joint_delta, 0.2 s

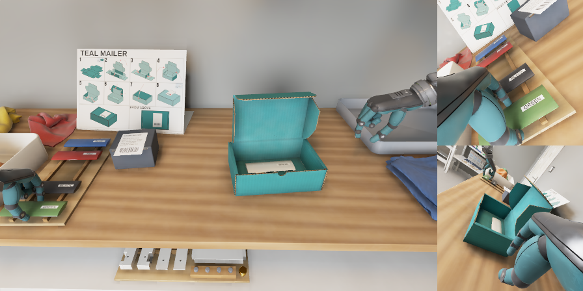R joints -40 68 -81 98 -124 -53 128, -136 -254 126, 14 21 -97, 55 79 26, 14, tips 15 27 124, 15 67 125, 7 43 74, -10 40 66. L joints -32 72 -56 68 48 40 9, 73 565 29, 0 0 -100, -91 41 0, 27, tips 15 -17 124, 15 -74 125, 6 -44 69, -10 -40 61. Torso joints 591. Base. Camera -486 324 471, 76 -33 -55, -41 -91 -1

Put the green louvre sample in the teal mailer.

R500500500500500500500501t500500501i500500500m500500500r500500500 L491510504513510500493486t500494499i501506499m500500498r500499499 B500500500
